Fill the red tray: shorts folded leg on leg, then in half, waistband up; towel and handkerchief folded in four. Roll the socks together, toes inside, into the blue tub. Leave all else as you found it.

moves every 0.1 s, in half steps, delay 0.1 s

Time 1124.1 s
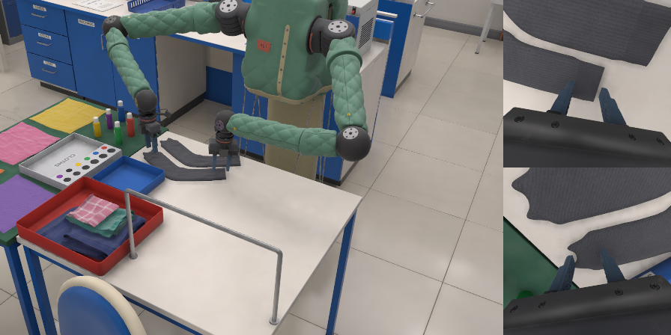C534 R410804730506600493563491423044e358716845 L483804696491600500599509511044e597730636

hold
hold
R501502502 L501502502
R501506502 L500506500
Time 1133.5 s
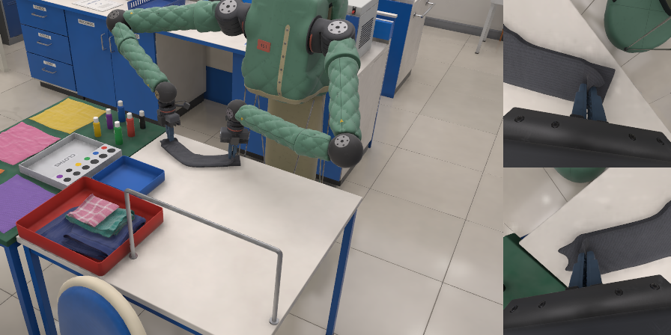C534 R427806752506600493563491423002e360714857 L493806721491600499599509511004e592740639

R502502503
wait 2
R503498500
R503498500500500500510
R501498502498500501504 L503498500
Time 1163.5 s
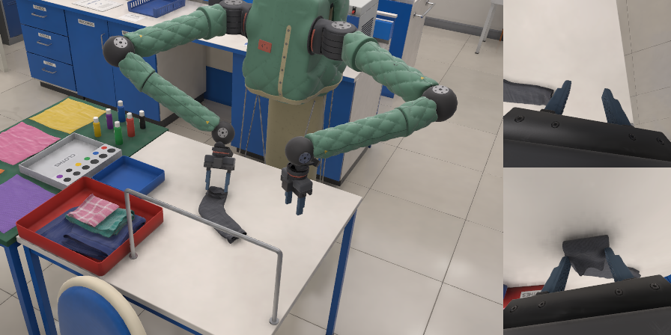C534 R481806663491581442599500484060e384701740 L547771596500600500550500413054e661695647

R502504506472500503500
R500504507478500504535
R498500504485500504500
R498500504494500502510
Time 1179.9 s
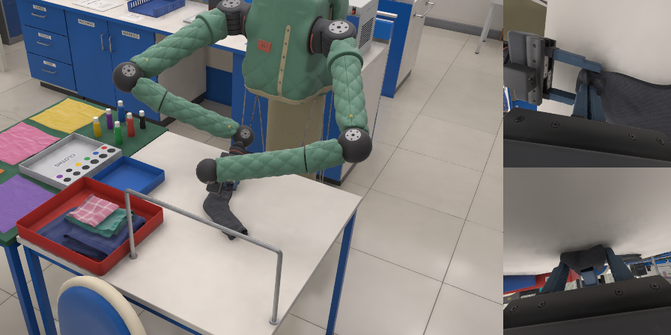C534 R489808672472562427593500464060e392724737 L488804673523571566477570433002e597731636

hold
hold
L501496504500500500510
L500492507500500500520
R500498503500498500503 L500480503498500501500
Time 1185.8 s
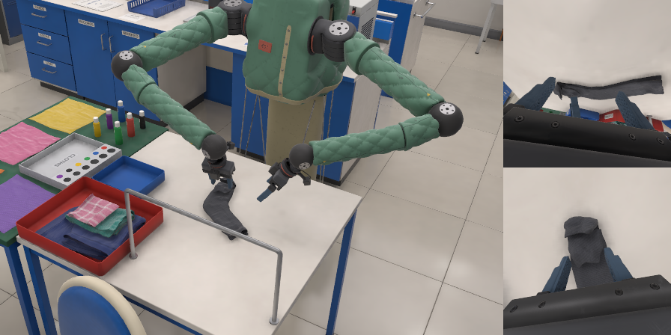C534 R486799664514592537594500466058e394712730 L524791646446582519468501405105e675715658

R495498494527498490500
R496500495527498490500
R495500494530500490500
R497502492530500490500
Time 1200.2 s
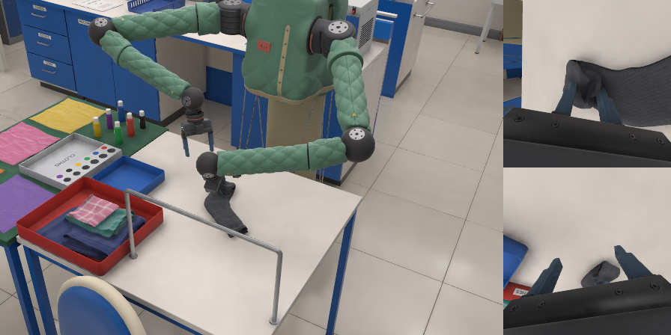C534 R462789701513596474590500544091e359699788 L485802662517586548471551419042e600729636

L495492484474500509507
L497488490474500509500
R504498502 L500486497473500510506
L502474503473500510500
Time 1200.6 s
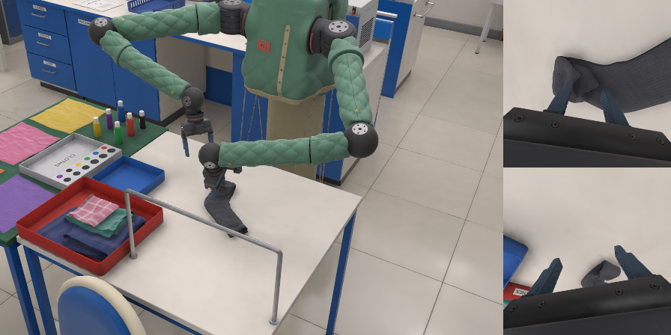C534 R462789701513596474590500544091e359699788 L484801659511595531468533411055e603724634

L506466508474500509506
L507466512473500507500
L506470515473500507509
L507478520474500509500
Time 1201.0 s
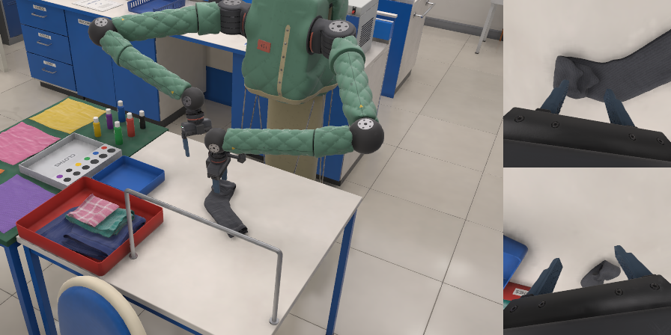C534 R462789702513596474590500544091e359699788 L485795660505599511467512406070e606718633

L509488523476500511507
L510492527479500508500e499492498
L512494526480500507500
L508496521484500505500
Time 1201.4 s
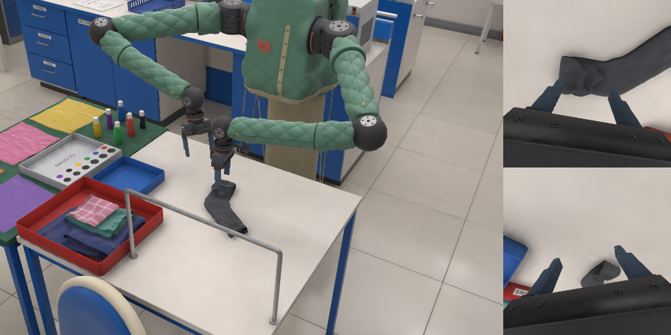C534 R462789701513596474590500544091e359699788 L487793665498600494467493406077e607716633

L509498518490500503500
hold
L502498503498500501503
hold
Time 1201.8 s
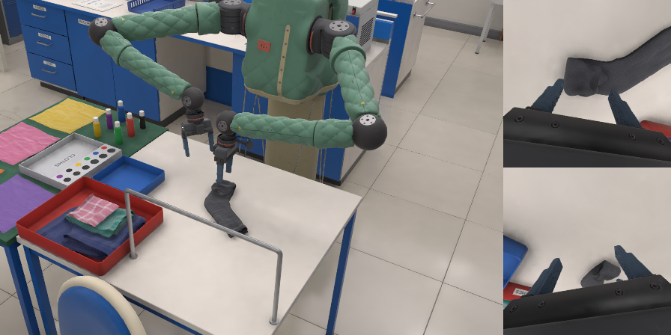C534 R462789702513596474590500544091e359699788 L488792668496599487467486407077e607716633

hold
hold
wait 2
L504500505500500500497
L504504509497500500492
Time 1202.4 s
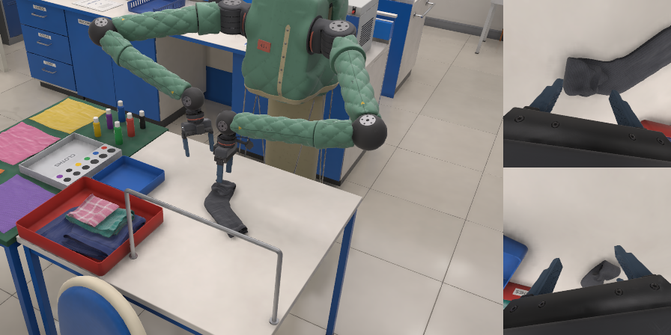C534 R462789702513596474590500544091e359699788 L488793668495599487467486407080e607716633

L506508515494500502500
L508512517492500503492
L509518518492500503500
L507520520491500504492
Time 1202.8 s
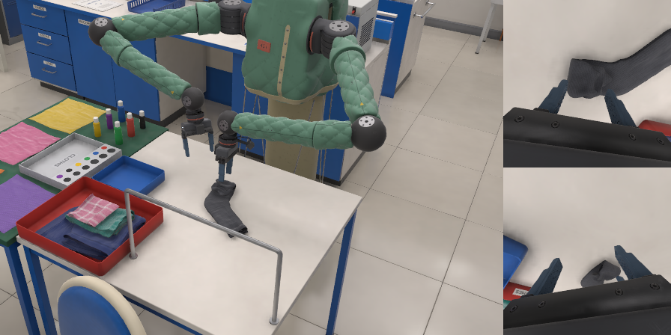C534 R462789702513596474590500544091e359699788 L489795671494598483467482407064e606719634

L506522518491500504500
L505524514490500503495
L505524506491500502500
L502526503492500503500
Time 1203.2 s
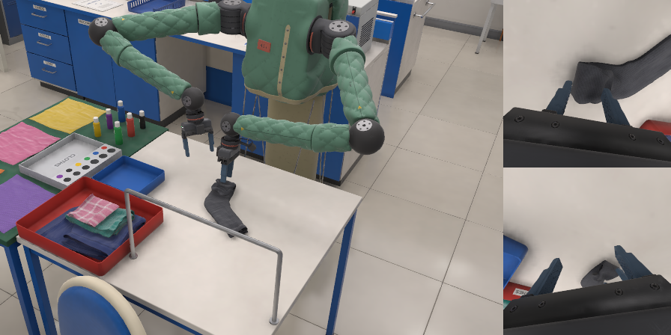C534 R462789702513596474590500544091e359699788 L489801674492597475468474409051e605723634

L503522500
L503520500498500501497e494510502
L502514499e493504500
L500510497498500501500
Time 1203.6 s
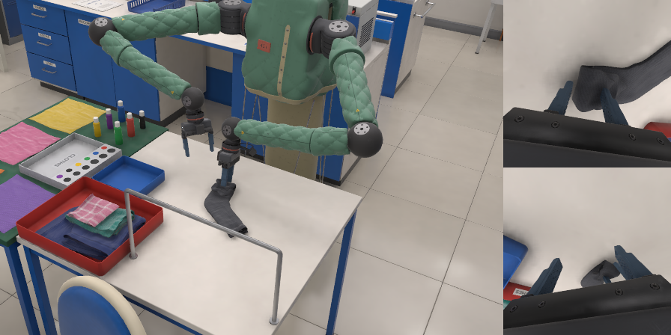C534 R462789702513596474590500544091e359699788 L489806674491596473468472410048e604725635

L502504499
hold
hold
hold
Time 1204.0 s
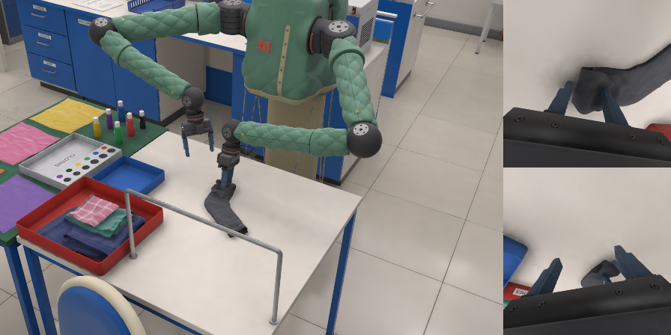C534 R462789702513596474590500544091e359699788 L489807674490596473468471410048e605725635

L500496497496500501491
L498496491490498503482
L497496490488498504500
L498496491489500506490
L498496491491500504500
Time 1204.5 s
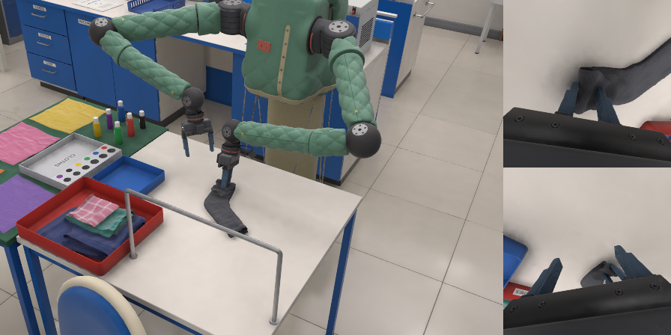C534 R462789702513596474590500544091e359699788 L488807672489594466470465412022e604725635

L500496493490500503490
L498494491491500502500
L498494491492500503494
L498492491492500503494
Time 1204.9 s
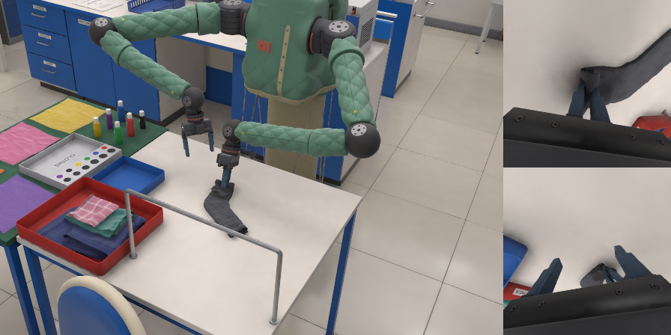C534 R462789702513596474590500544091e359699788 L488806670487591460470458414006e603725635

L500492493494500502500
hold
L502496499498500501500
L503498500498500501490
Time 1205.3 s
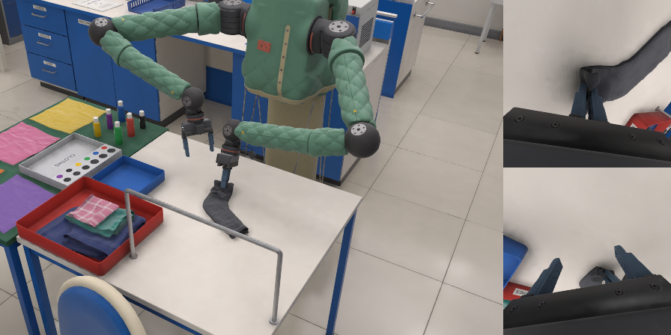C534 R462789702513596474590500544091e359699788 L487805668485589457471455416006e603725635

hold
hold
L501494502504500499500
L501492502508500497500
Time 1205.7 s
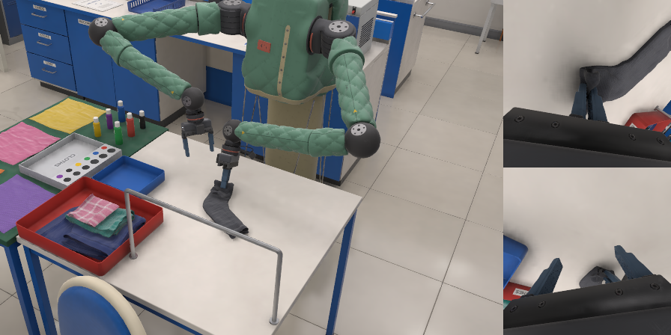C534 R462789702513596474590500544091e359699788 L487805668485590458471455415005e603725635

L502488499512502496500
L502486499518502494500
L500482497522500493500
L501480494524500492500e502480496
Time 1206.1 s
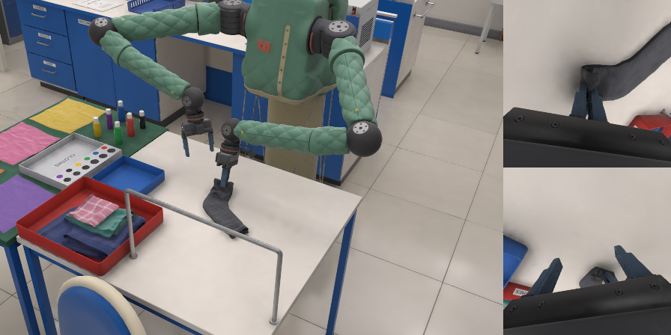C534 R462789701513596474590500544091e359699788 L487803668488594467469465412005e605723634

L500480493526500491500
L498478491526500491500
L498480491527502493500
L497480490527502493500
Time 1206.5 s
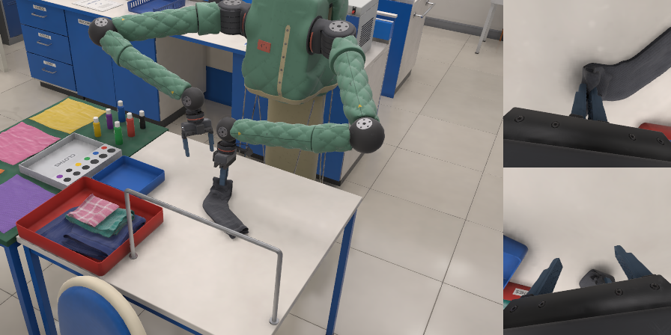C534 R462789701513596474590500544091e359699788 L487799666495599485467484407005e606719633

L498480487526500491500
L496480485526500491500
L495482484526500491500
L495486484526500491500
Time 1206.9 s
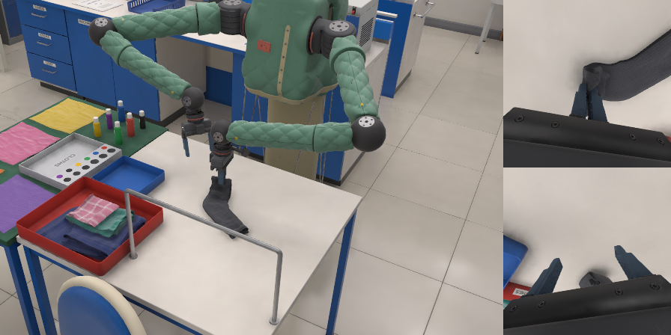C534 R462789701513596474590500544091e359699788 L485795662502600507467507406005e606718633

L495488484526500491500
L497490482526500491500
L497492482524500492500e480506500
L498496484518500494500
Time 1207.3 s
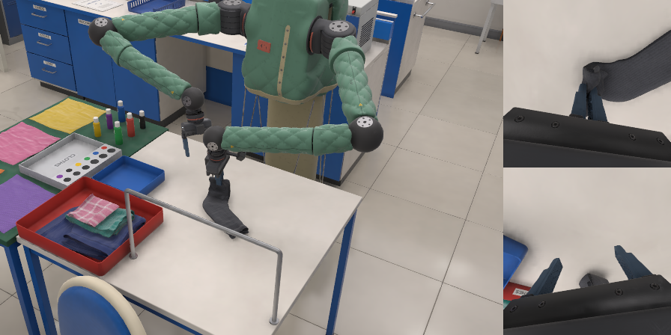C534 R462789701513596474590500544091e359699788 L484793659508597523468525409005e603718633

L499496488514500495500
L500496493510500497500
hold
hold
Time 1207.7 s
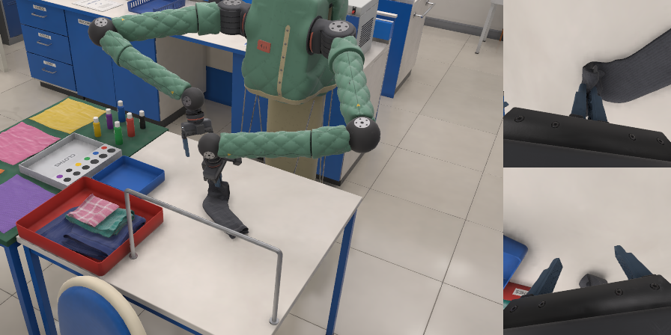C534 R462789701513596474590500544091e359699788 L483793656511594532469534411005e602719633

L501498502
hold
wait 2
L502498499503500498500
L501498494508500497500
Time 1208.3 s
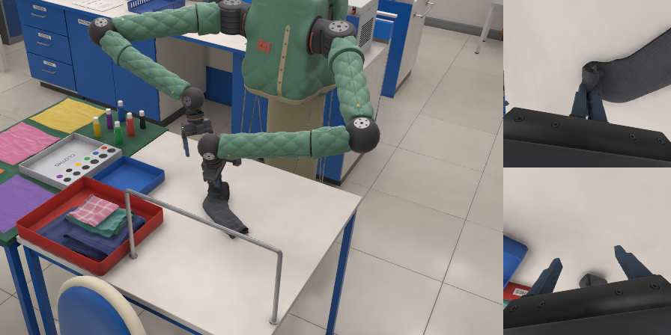C534 R462789701513596474590500544091e359699788 L483793656511594532469534412005e601719633

L498496491512500496500
L498496487515500496500
L496498485518500494500
L496498481521498492500
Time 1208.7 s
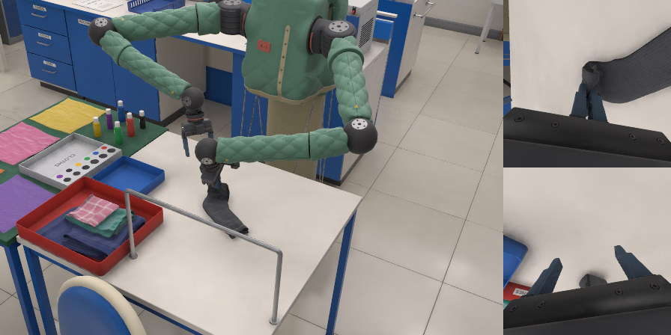C534 R462789701513596474590500544091e359699788 L482793654514590541470544415005e599721634

L496498481523500491500
L495498479522500493500
L495504479522500493500
L496508478521500492500
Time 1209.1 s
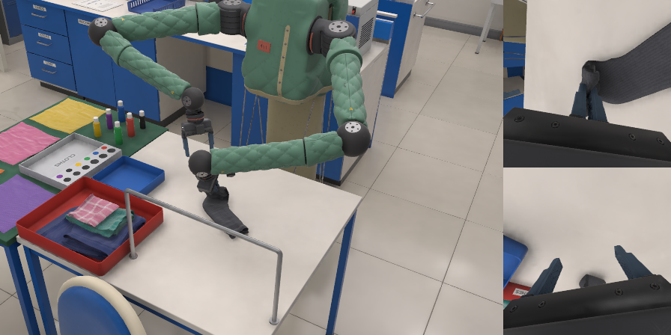C534 R462789701513596474590500544091e359699788 L480794649520579557474561425005e593725635

L497510482520500493500e455518506
L498510484516500495500
L498510487512500496500
L498506491508500497500
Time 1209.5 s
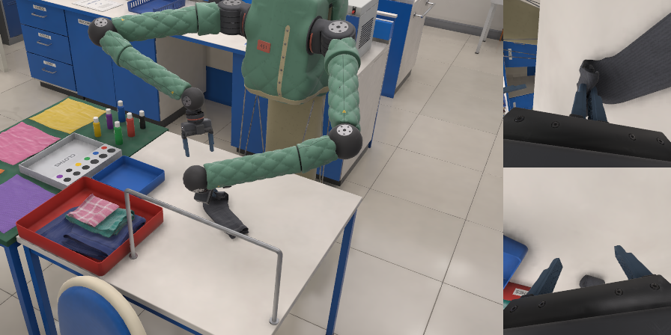C534 R462789701513596474590500544091e359699788 L479796645523572566476570433005e587728636

L500502497
L503498500502500499500
hold
hold
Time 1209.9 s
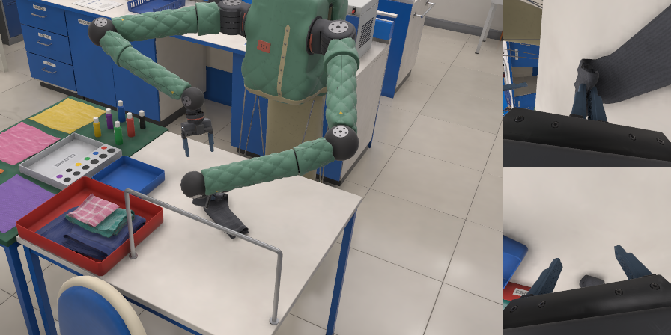C534 R462789701513596474590500544091e359699788 L479797644524569568478572434005e586729636

hold
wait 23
L504502502501498502500
L505504504
L506508505500496500500
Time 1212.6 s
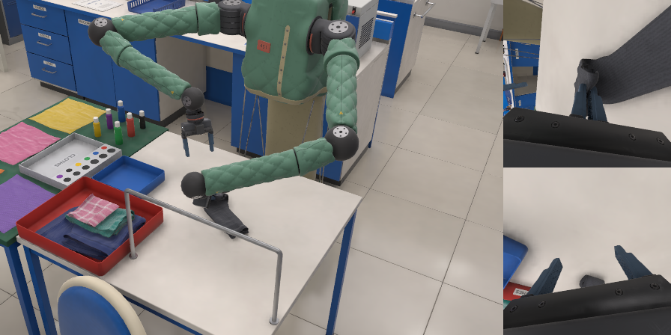C534 R462789702513596474590500544091e359699788 L479798645523569568478572434005e587729636

L505510506500494500500
L507510510501492502500
L510508513501492502500
L511506514500492500500
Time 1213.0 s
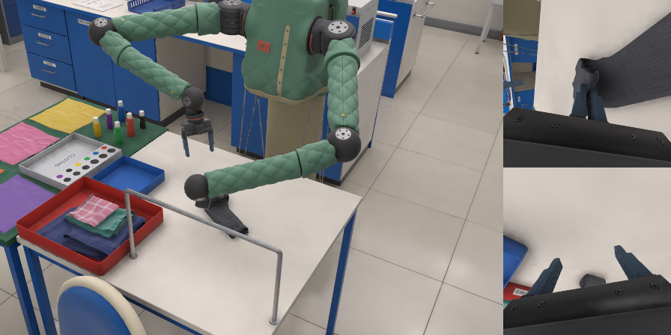C534 R462789701513596474590500544091e359699788 L481801647519569570481572433005e590731637

L510504517500494500500
L509502518500494500500
L508500517
L507498512500496500500
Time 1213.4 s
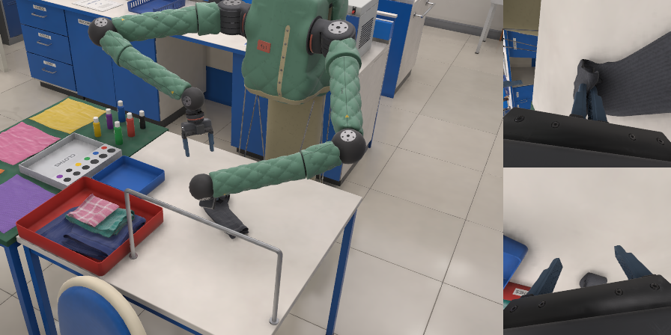C534 R462789702513596474590500544091e359699788 L482802650517569570484572433005e593733637

L504498509
L505498506
hold
hold
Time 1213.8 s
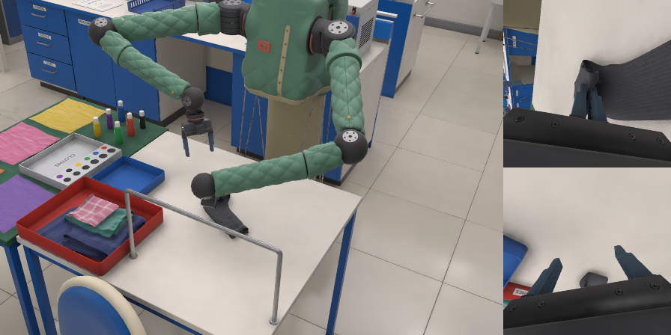C534 R462789701513596474590500544091e359699788 L482802651516569570484572432005e595733637

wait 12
L502498499496500501509
L500498497492500503510
L501498494488500504509e492486496
L500498493482500503515
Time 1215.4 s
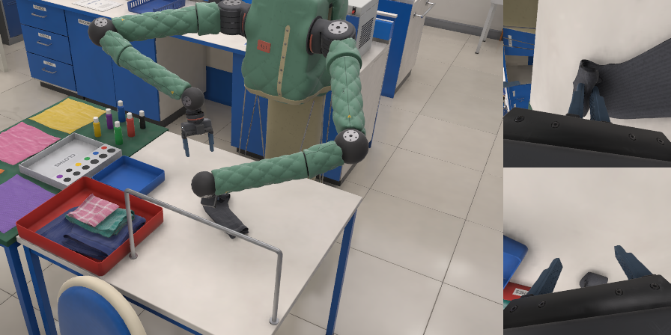C534 R462789701513596474590500544091e359699788 L482802650515573567483568429015e595731636

L500496490478500504500
L499498488476500505519
L500496483475500506500
L500496483475500506507
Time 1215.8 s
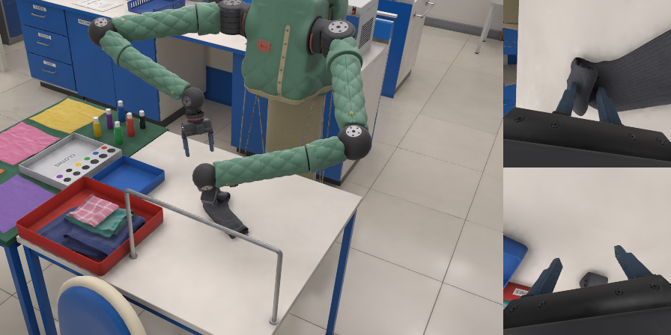C534 R462789702513596474590500544091e359699788 L481802647512584553481554418034e597726635

L498496484475500506500
L498496484475500506507
L499492488475500506500
L501490494474500505508
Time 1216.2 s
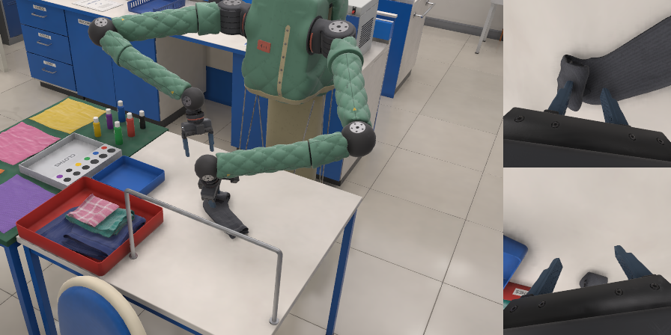C534 R462789701513596474590500544091e359699788 L481801644508593536479537410048e600723634

L501480502474500505500
L504470505475500506508e505472494
L506464511475500506500
L506462515475500506511
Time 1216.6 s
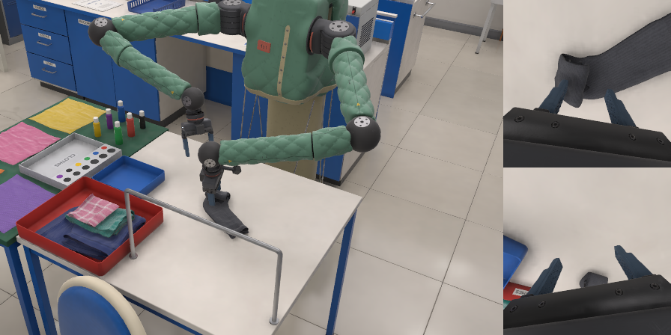C534 R462789702513596474590500544091e359699788 L481796645504598518478518404064e603716633

L504470519475500506500
L507480522476500505509
L507486527481502504500
L509488528484502505504
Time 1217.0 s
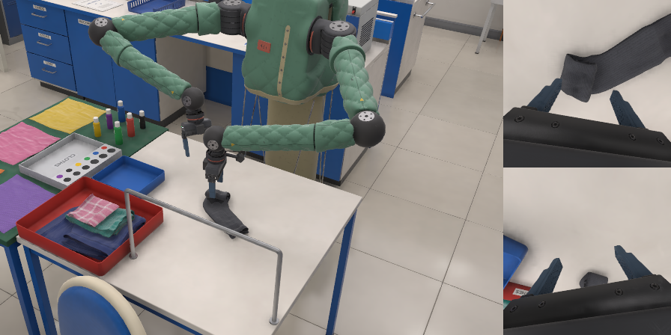C534 R462789702513596474590500544091e359699788 L482792649500600501477501403084e605712632

L508492524487502502500
L506496518491502502500
L503498510
hold
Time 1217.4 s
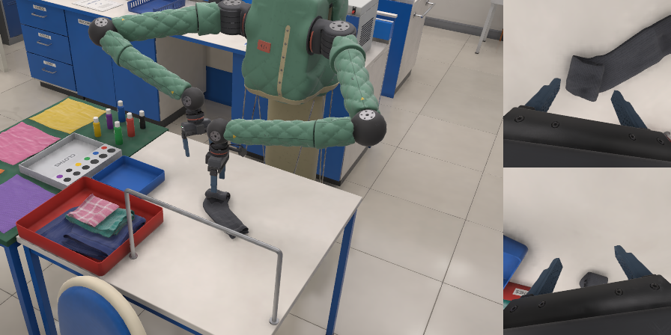C534 R462789702513596474590500544091e359699788 L483791653498600494476493403088e605712632

hold
hold
L504500505498500501497
L504502509494500502489
L505506514491500502500
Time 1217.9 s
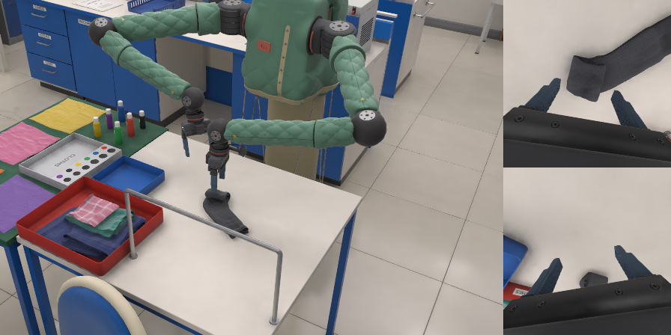C534 R462789701513596474590500544091e359699788 L483792654498600492476492403088e605712632

L506510518490500503479
L505516521488500504500e488508501
L505518521485502504490
L505520516485502504500
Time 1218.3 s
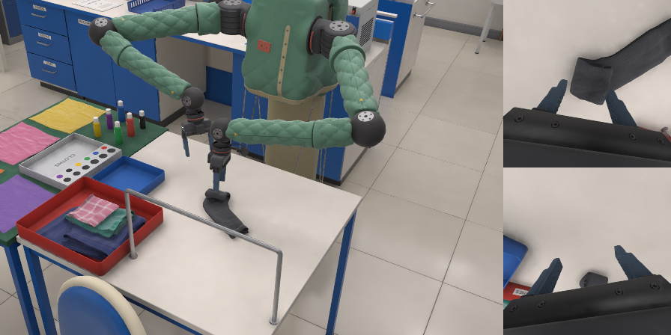C534 R462789701513596474590500544091e359699788 L484795657495598483476482405057e604713632

L504522512485500504495
L505522506487500502500
L502520503491502502497
L503522500494500502500
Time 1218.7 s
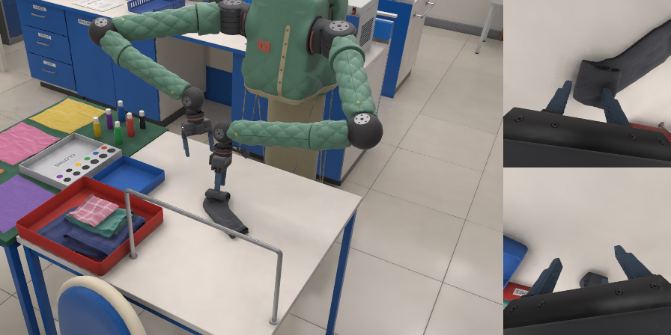C534 R462789702513596474590500544091e359699788 L484800659493596474475473407049e603716633

L503524500
L503522500498500501500
L502518499498500501497
L500514497
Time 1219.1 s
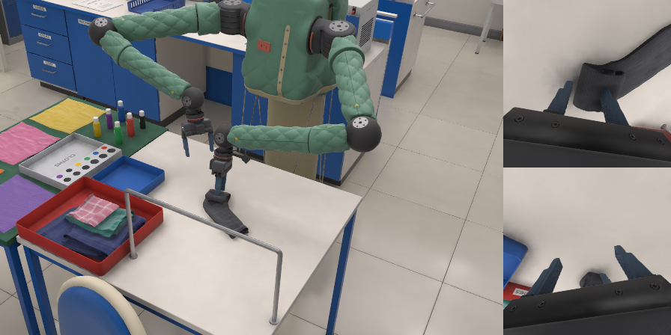C534 R462789701513596474590500544091e359699788 L484806659493596472476471407046e602719633

L500508497498500501500
hold
hold
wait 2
L500500497496500501489
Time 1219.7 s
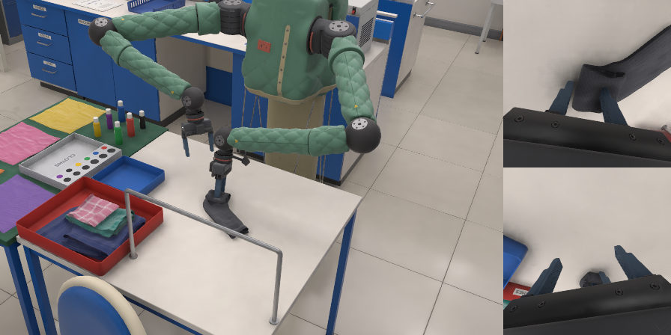C534 R462789702513596474590500544091e359699788 L484807658492596472476471407046e602720634

L500500493493500500478
L500498490493500500500
L500498490494500502469e492496499
L500498490494502502500
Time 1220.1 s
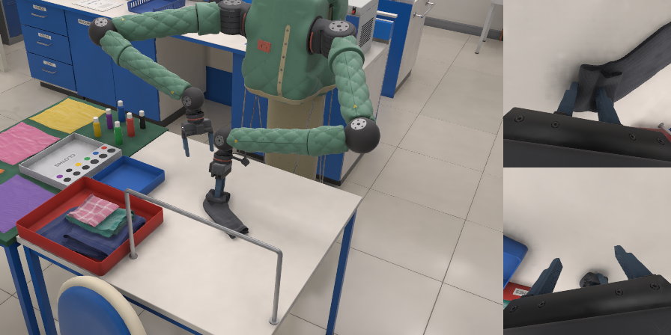C534 R462789701513596474590500544091e359699788 L483807657492594468476467409015e601719633

L500496490491502502494
L500496490492500503494
L500496493494500502500
L501496494
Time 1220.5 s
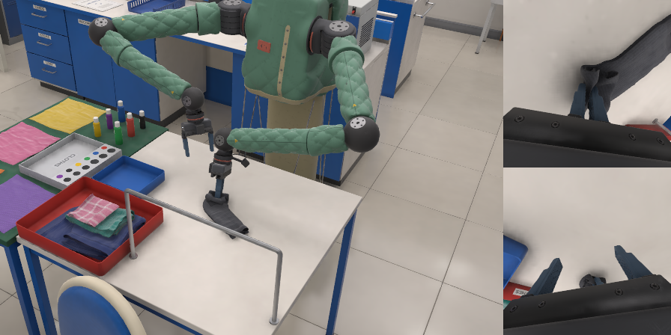C534 R462789702513596474590500544091e359699788 L483807654490592463476462411008e601719633

hold
hold
hold
L501494502503498500500
L501490502507496500500
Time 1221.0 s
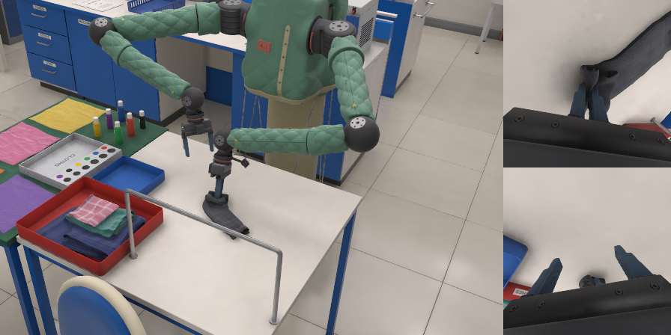C534 R462789702513596474590500544091e359699788 L483806654490592462476461411008e601718633

L502486499513496498500
L502482496518496497500
L501476494522494496500
L499474496524492495500
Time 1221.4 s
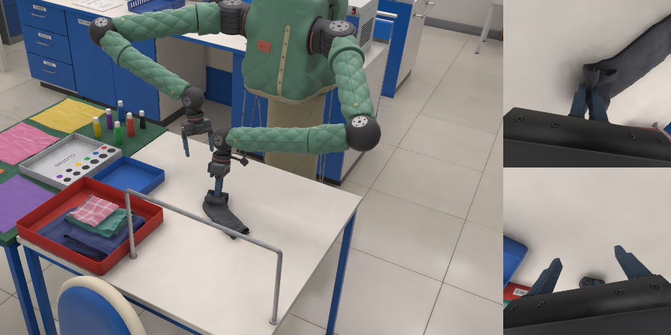C534 R462789701513596474590500544091e359699788 L482804653493596472478471407008e603717633

L500476493525490497500
L501478492525490497500
L503480490525488497500
L502478489526486498500
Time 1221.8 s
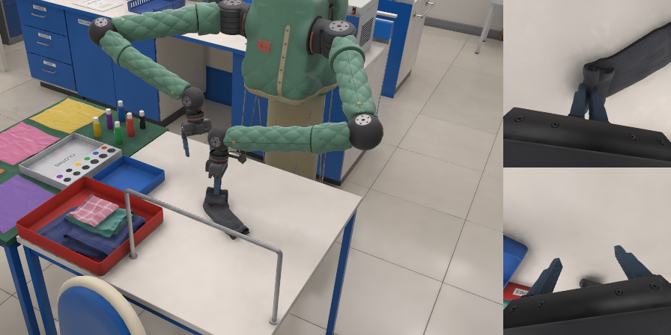C534 R462789701513596474590500544091e359699788 L482799651498599489485489402008e604716633

L502482486524486499500e500498500
L501482484523486498500e500500500
L502484486523486498500
L502488486524484499500
